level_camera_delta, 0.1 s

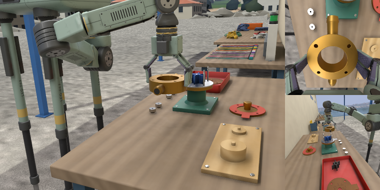R 71 209 817, 0 100 0, 91 0 -42, 116. Base. Camera 350, -1 29 96, 100 5 0

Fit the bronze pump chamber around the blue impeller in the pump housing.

R523459532500501500484 B500500500
